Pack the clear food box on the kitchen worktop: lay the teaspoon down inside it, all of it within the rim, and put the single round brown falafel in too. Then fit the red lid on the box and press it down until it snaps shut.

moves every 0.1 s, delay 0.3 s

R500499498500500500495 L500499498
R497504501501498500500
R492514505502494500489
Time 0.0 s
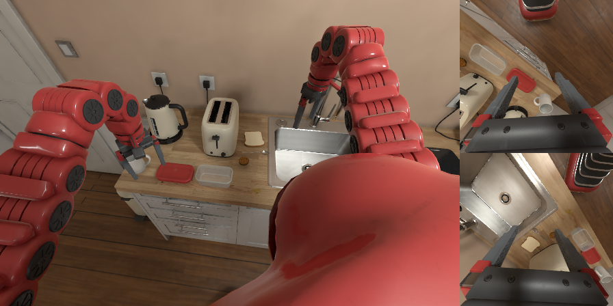C549 R571619392500600500421500439080e575557343 L439629344500600500421500438080e432564295

R484527511503489501500
R476541516504484501491
R470550521505481501500
R467556524506478501492
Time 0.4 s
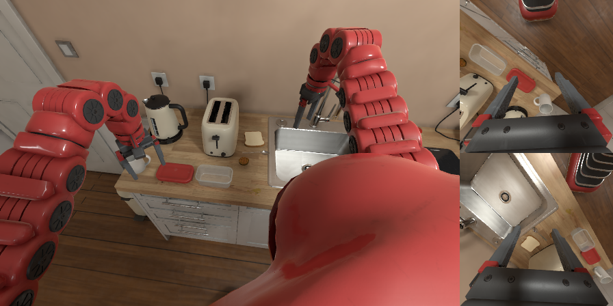C549 R570621393500600501423500437067e574558343 L440629344500600500421500439080e432564295

R466557525507477501500
R465559524507476501491
R465559525507477501500
R464560525507477501492e477556516 Le499500502
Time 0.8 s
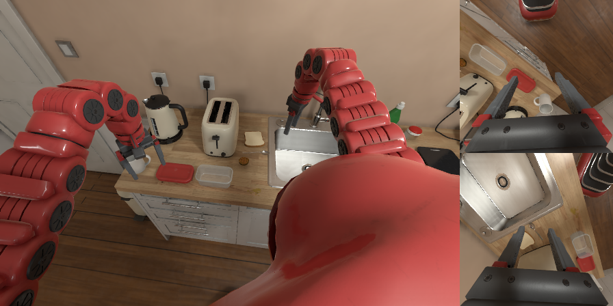C549 R561636399498600504436502423050e570565346 L440629344500600500421500439080e432564295

R464559526508477501500
R464560525508476501491
R465561526508476501500
R465559525507477501496
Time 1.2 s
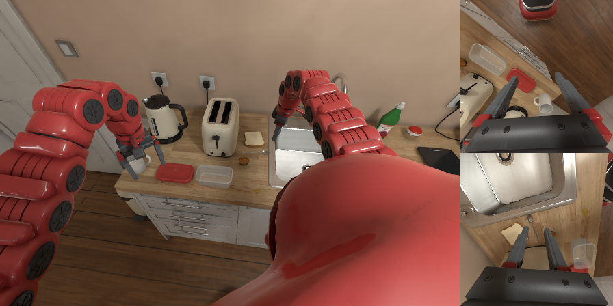C549 R551654407495599509456506410033e563575351 L440629344500600500421500439080e432563295

R468553522506480501500
R474543518506483501500
R482531511504488500500
R490518506
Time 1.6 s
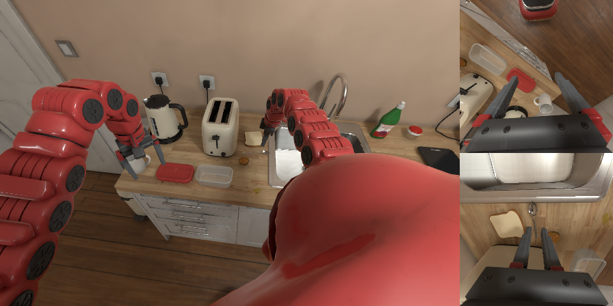C549 R541672415490599514478511403019e556590356 L440628344500600500421500439080e432563295

R496507502502497500500
hold
hold
hold
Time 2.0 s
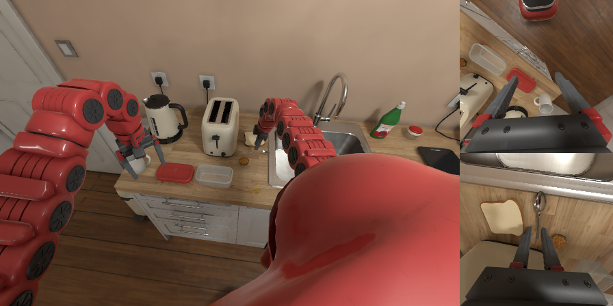C549 R535682419487598516491514402019e551598360 L440628344500600500421500439080e432563295

hold
hold
R500498498
R500497497
R500496496
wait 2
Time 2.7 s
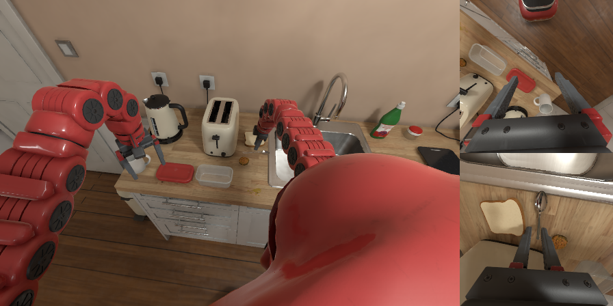C549 R535682419487598516491515402019e551599360 L440629344500600500421500439080e432563295

hold
hold
R499510499
R499521499
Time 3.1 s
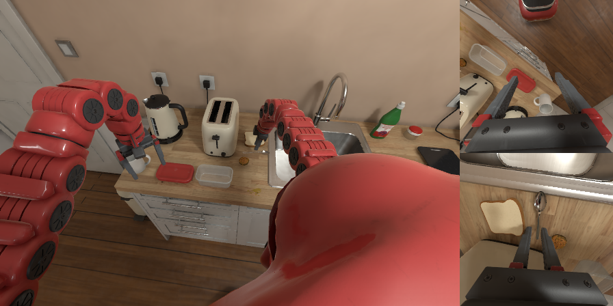C549 R535682419487598516491515402019e551598360 L440628344500600500421500439080e432563295

R499530499
R500531499
R499524499
R500515498
R500506498501500499500
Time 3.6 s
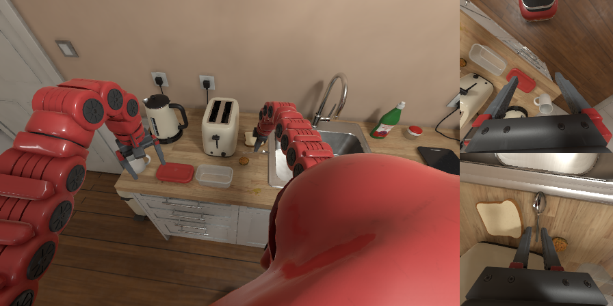C549 R535686419487598516491515402019e550602361 L440628344500600500421500439080e432563295

R500501498
hold
R500498498500500500480
hold
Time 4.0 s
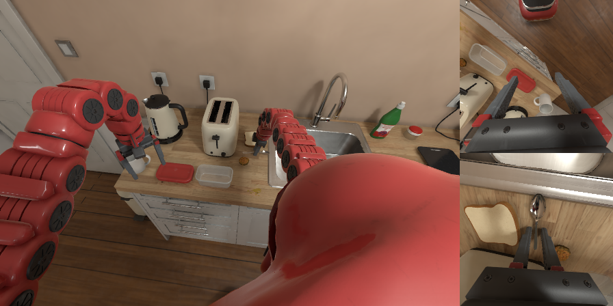C549 R535693419487598516491515402019e549607361 L440628344500600500421500439080e432563295

hold
hold
hold
hold
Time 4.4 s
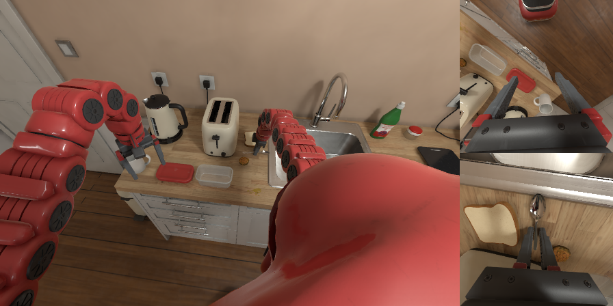C549 R535693419488598517491515402006e549607361 L440629344500600500421500439080e432563295

hold
Re498490505
R500499498e497484509
Re496480512
Re494481512
R500498498
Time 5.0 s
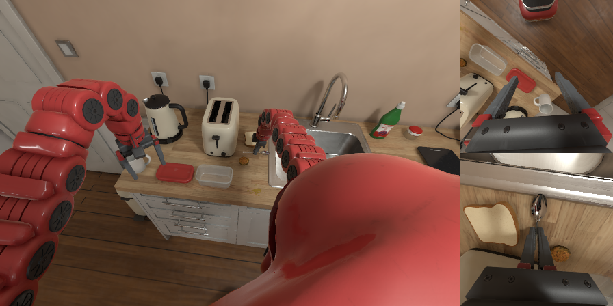C549 R535693419487598516491515402005e549606361 L440629344500600500421500439080e432563295

Re492487509
Re491488509
hold
Re490491507
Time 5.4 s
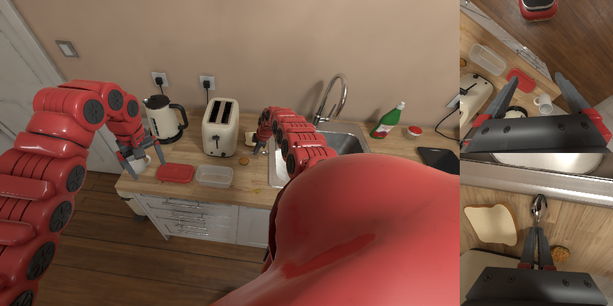C549 R535694419487598516491515402005e548600365 L440629344500600500421500439080e432564295

hold
Re490495506
hold
Re489498504
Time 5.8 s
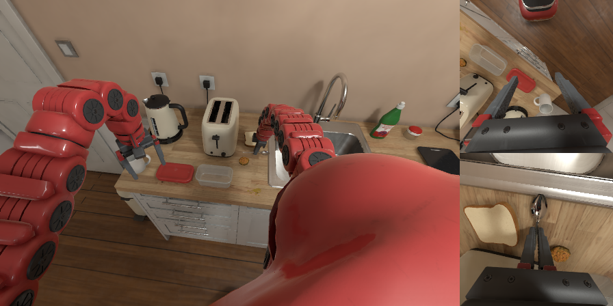C549 R536693419487598517491516402005e546596367 L440629344500600500421500439080e432563295

hold
hold
Re491502501
hold
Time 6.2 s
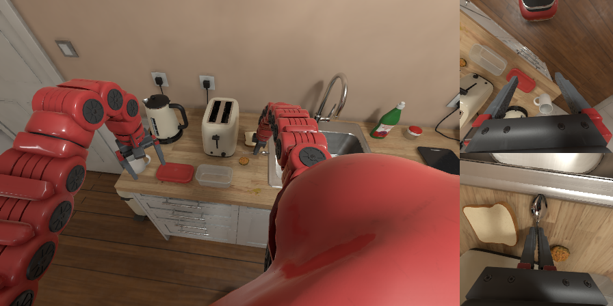C549 R535693419487598516491515402005e544594368 L440629344500600500421500438080e432563295

Re489505500
hold
Re488509496
hold
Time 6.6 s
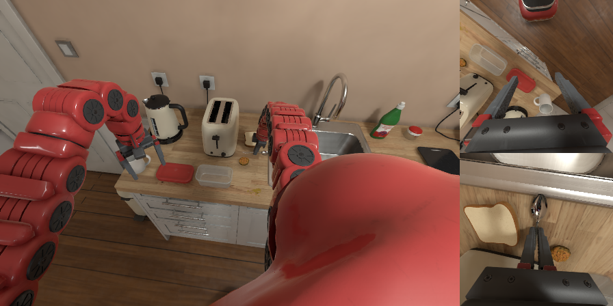C549 R535693419487598517491515402005e542593369 L440629344500600500421500439080e432563295

R500498499e488512495
Re489513495
Re488516494
Re488519491
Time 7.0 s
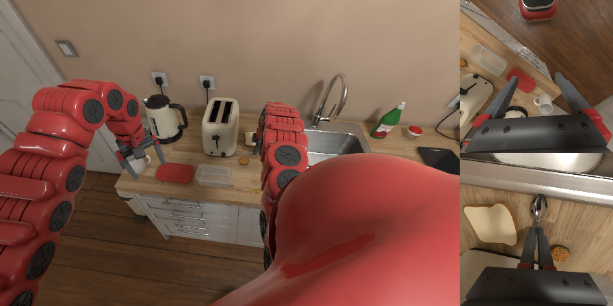C549 R535693419487598516491515402005e540594368 L440629344500600500421500439080e432563295

Re489521491
Re490524490
Re492526489
Re495529489
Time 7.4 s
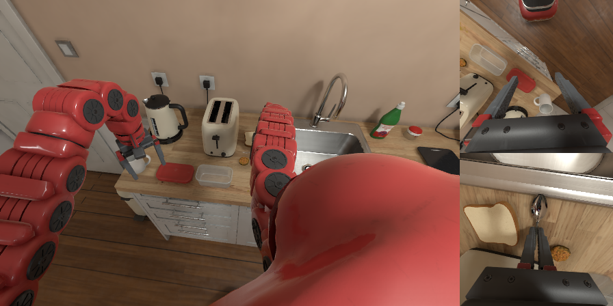C549 R535693419487598516491515402005e537597367 L440629344500600500421500439080e432564295

Re499530489
Re502529490
Re505527490
R500491497
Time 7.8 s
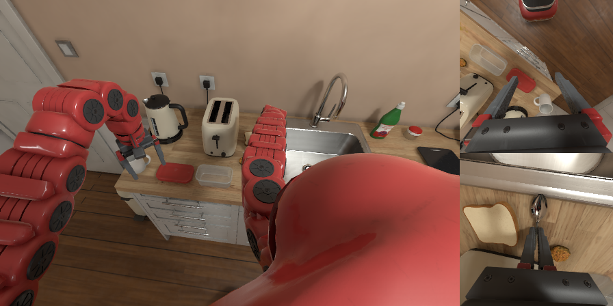C549 R536693419487598516491515402005e534604363 L440629344500600500421500439080e432563295

R499480497
R495471490
R486463481501499500500e503510478
R476462468500498500500e508515468
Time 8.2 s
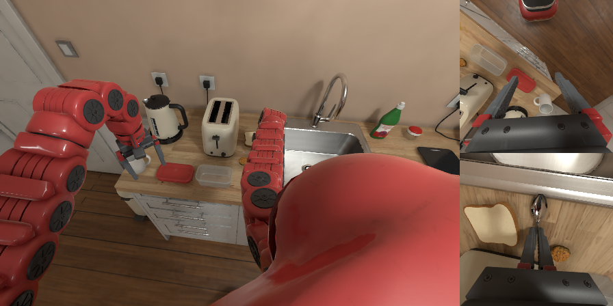C549 R535693419488598517491516402005e535612360 L440629344500600500421500439080e432563295

R468465456500496500500e516517462
R460469449499495500500
R454475445499495501500
R449481445498495501500
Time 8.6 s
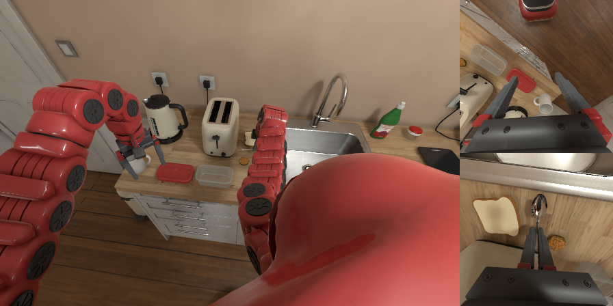C549 R533684415488598518491517402005e537615353 L440629344500600500421500439080e433563295

R445486448498495501500
R440490453e492501485
R438494456498496501500
R437496458499497501500
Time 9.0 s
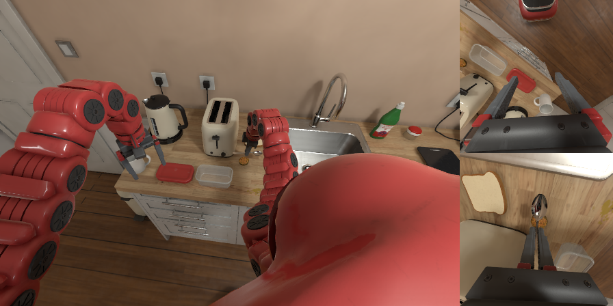C549 R521676401488598518495517402005e543619342 L440629344500600500421500439080e432564295

R437496461499497501500e472502494
R441496464500497501500e472500494
R450497470e475497496
R464497478500498501500e482496497
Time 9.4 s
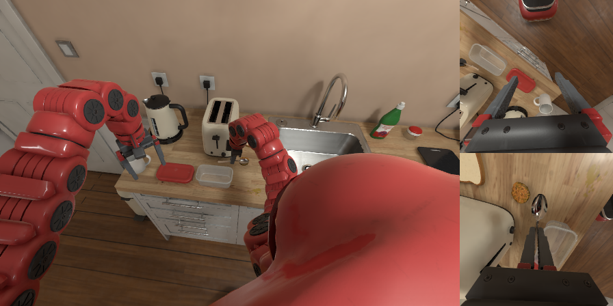C549 R503674387487598516500516401005e540620338 L440629344500600500421500439080e433564295

R478497486
hold
hold
hold
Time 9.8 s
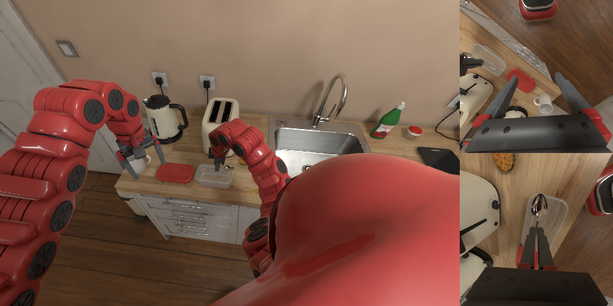C549 R488673378487598516502516401005e533620336 L440629344500600500421500439080e433564295

hold
hold
R500499499500500500500
R499499500
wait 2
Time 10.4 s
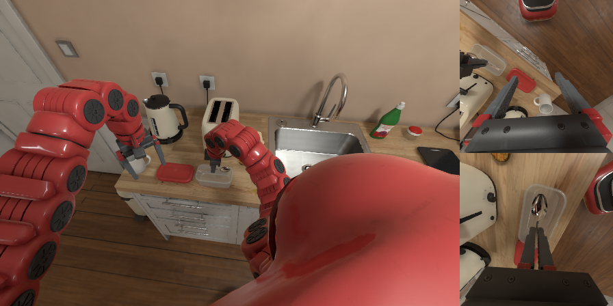C549 R485673376486598515503516401005e531619336 L440629344500600500421500439080e433564295

hold
hold
R500509499
R500521499
R500536499
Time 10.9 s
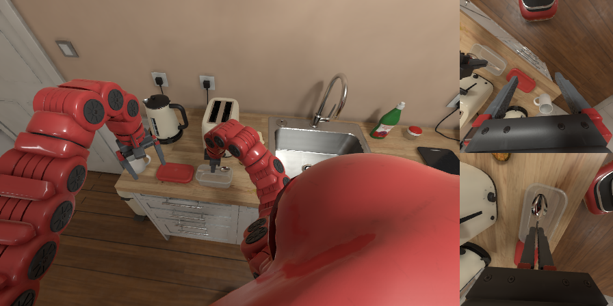C549 R485673377486598515503516401005e531619336 L440629344500600500421500439080e433564295

R501544499
R501543498
R501536498
R501524498
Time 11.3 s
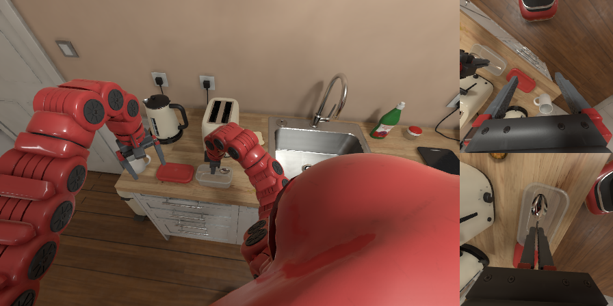C549 R484678377486598515503515401005e531622335 L440629344500600500421500439080e433564295

R500513499501500500515
R500506499
R500502498500500500500
hold
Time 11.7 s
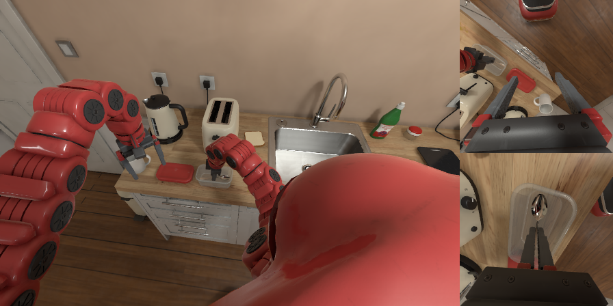C549 R485690377486598515503515401005e530629332 L440629344500600500421500439080e433564295

hold
R501499499
hold
hold
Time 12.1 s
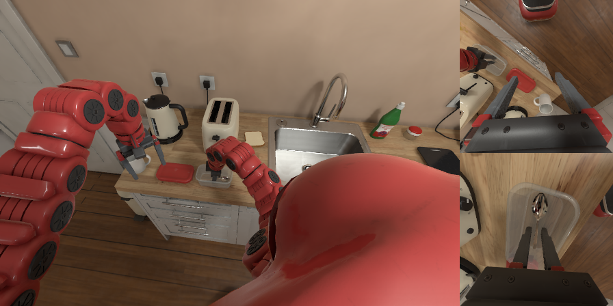C549 R485692377486598515503516401020e530630332 L440629344500600500421500439080e433564295

hold
R500487499
R501473499500501500503
R507457501500503500500
R514450504499508501513
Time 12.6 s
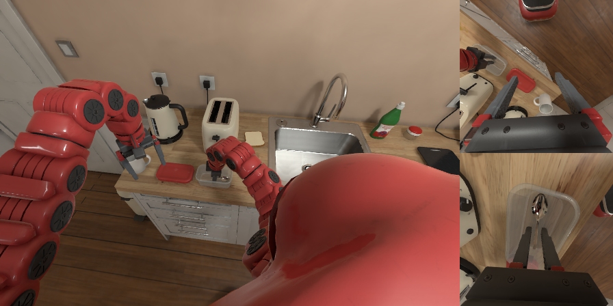C549 R485692377486598515503515401020e530630332 L440629344500600500421500439080e433564295

R530457509497519501500e518473512
R544471515495531502510
R555485522493540503500
R559493530493543504509
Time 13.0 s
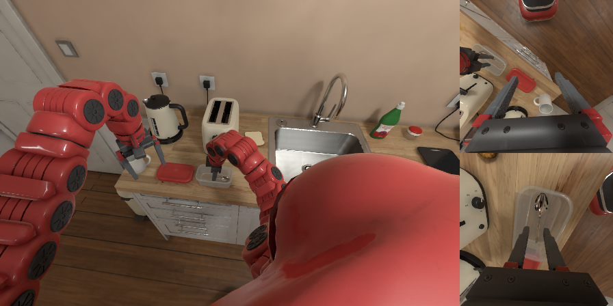C549 R486683377486598515501516401033e531625334 L440629344500600500421500439080e433564295

R558496540494543505500e511495516 Le499500502
R554498548495542505509e500494522
R550500553496541504500
R545504553496538504500
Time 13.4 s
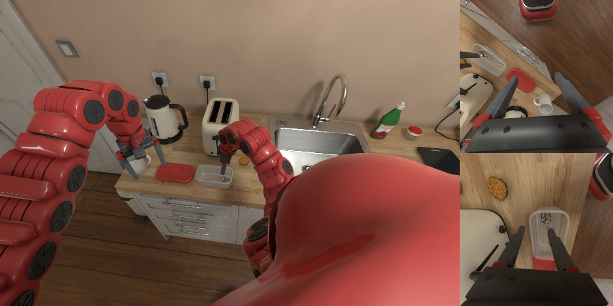C549 R500676383488598514467509406052e538620337 L440629344500600500421500439080e433564295

R533514538497527502500
R519521522499516501500
R509520508
hold
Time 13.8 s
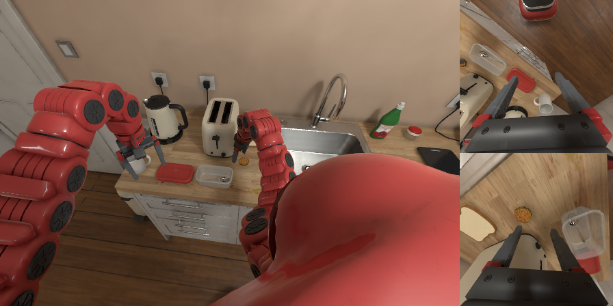C549 R515676399488598513431501428061e538618343 L440629344500600500421500439080e432564295

hold
hold
hold
hold
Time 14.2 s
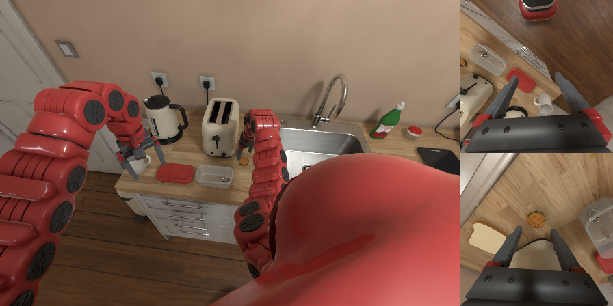C549 R520682404489599513421499438061e535618346 L440629344500600500421500439080e433564295

R499507499
R499515499
R499523499
R499525499500500500497
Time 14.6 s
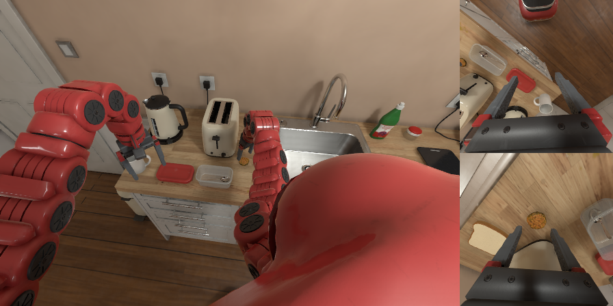C549 R520682405489598514421500438061e534619346 L440629344500600500421500439080e433564295

R499524498
R500520499
R501515499501500500497
R500509498
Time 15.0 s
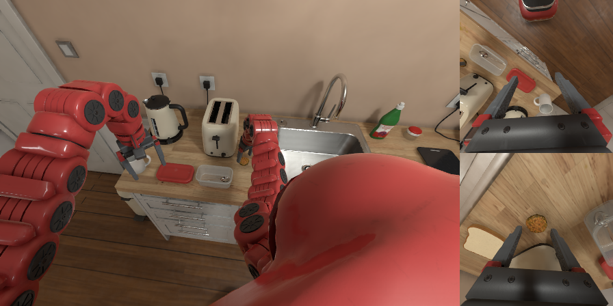C549 R520688405489599513421500438061e533622346 L440629344500600500421500439080e433564295

R500504498500500500497
hold
R500499498500500500497
hold
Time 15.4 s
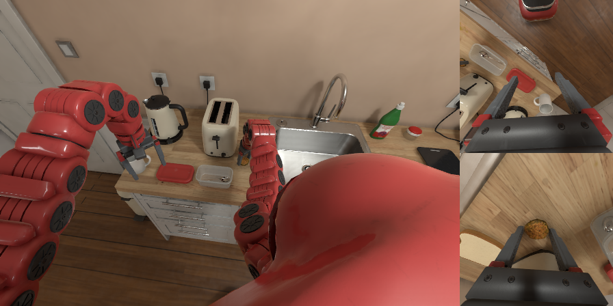C549 R520694405489598514421500438055e533624346 L440629344500600500421500439080e433564295

R500499498500500500497
hold
hold
R499486498
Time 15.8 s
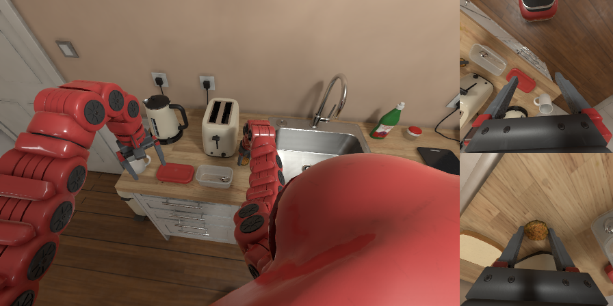C549 R520694405489598514421500438049e532625346 L440629344500600500421500439080e433564295

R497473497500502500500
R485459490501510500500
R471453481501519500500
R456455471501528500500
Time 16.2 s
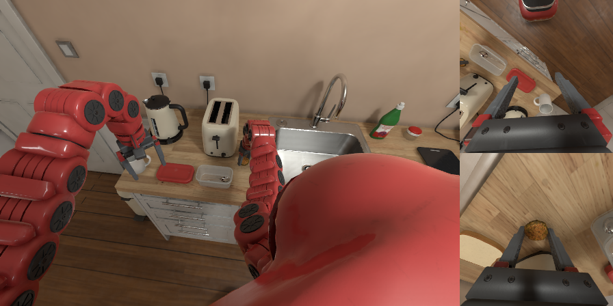C549 R520694405489599513421500438047e532624346 L440629344500600500421500439080e433564295

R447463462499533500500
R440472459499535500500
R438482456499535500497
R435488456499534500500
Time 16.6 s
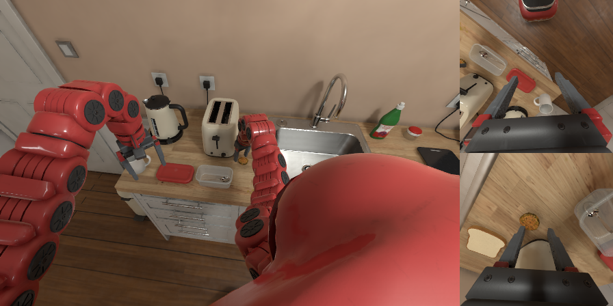C549 R514682401491598516413501450047e534620343 L440629344500600500421500439080e432564295

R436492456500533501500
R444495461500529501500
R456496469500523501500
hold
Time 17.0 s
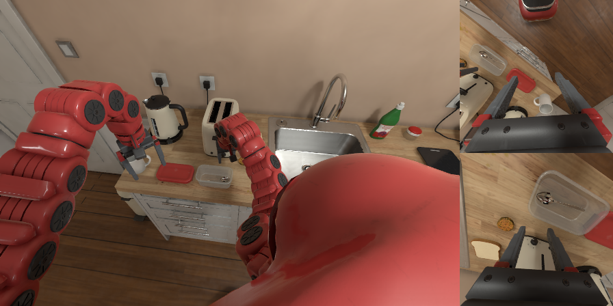C549 R497675389498598518401501483044e527619339 L440629344500600500421500439080e433564295

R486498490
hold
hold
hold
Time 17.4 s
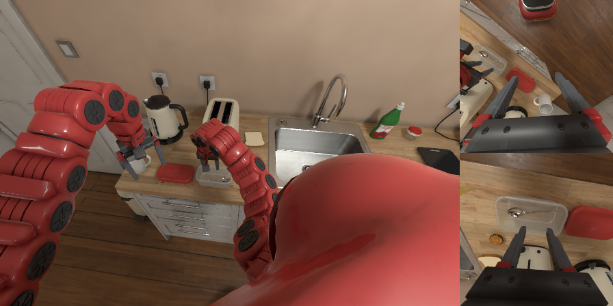C549 R482674380502598518400500509043e517619336 L440629344500600500421500439080e433564295

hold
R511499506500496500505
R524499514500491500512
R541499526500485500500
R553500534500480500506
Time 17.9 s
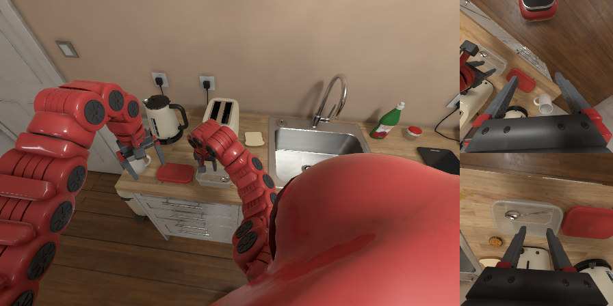C549 R481674379502598517401500511043e516619336 L440629344500600500421500439080e433564295

R562502539500477500500
R565506542500476500500
R564512542501476500500
R563517541501477500500
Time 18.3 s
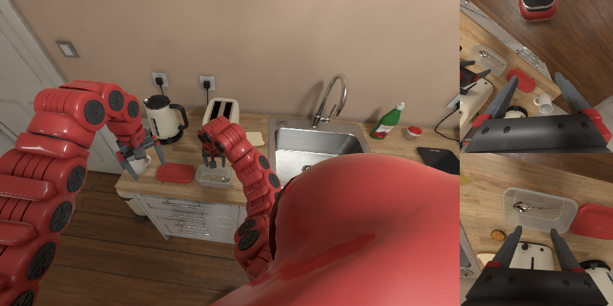C549 R489675385500599517400500500061e522618338 L440629344500600500421500439080e433564295

R554520533501480500500
R543518526501483500500
R527512515
hold
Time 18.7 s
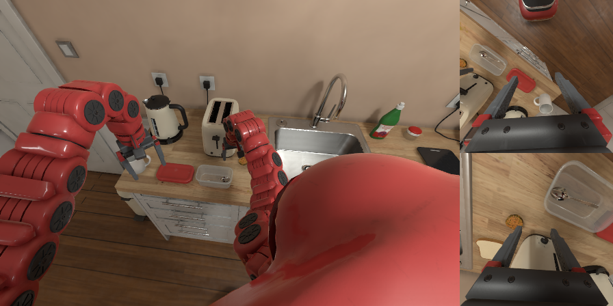C549 R508678398495599516403499476061e530618342 L440629344500600500421500439080e433564295

R506502502
R501500500501499499500
R500499499
hold
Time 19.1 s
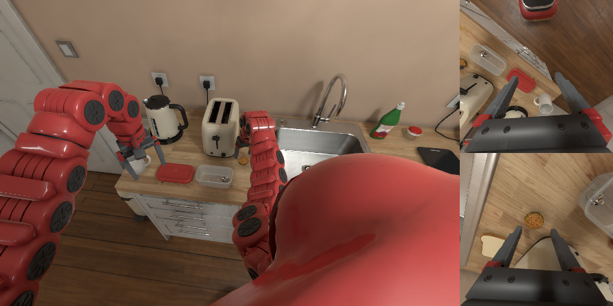C549 R519682405493599515408499462061e532618345 L440629344500600500421500439080e432564295

R500500498
R501507499
R501515499
R502522500
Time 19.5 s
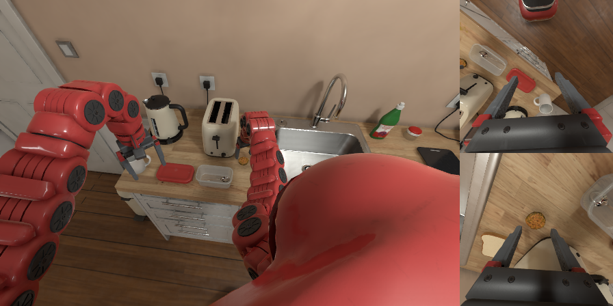C549 R519683405493599516408500461061e532619345 L440629344500600500421500439080e433564295

R502524500500500500497
R501523500501500500496
R500520500
R500515498501500500497
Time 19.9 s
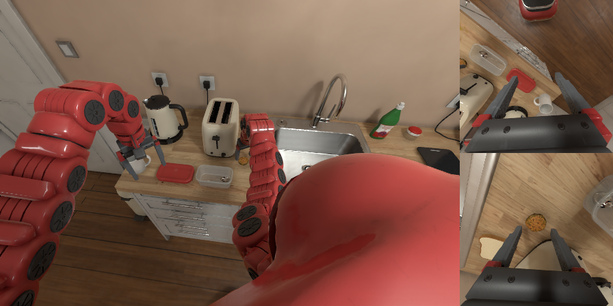C549 R520686405493599516408500461061e532621345 L440629344500600500421500439080e433564295

R500509498
R501504498500500500497
hold
R500499499500500500497
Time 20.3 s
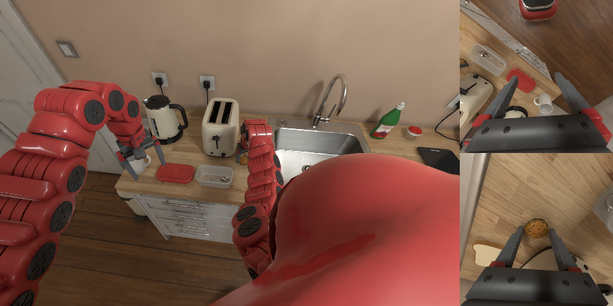C549 R520693406493598516408500461054e531624345 L440629344500600500421500439080e433564295

hold
R500499499501500500497
hold
hold
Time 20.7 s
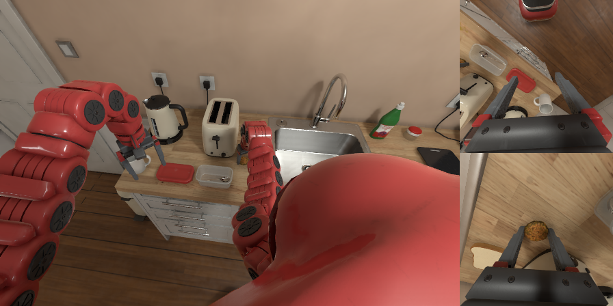C549 R520695406493599516408500461048e530625345 L440629344500600500421500439080e433564295

hold
R500486498
R497473497500501500500
R485459489500506500500
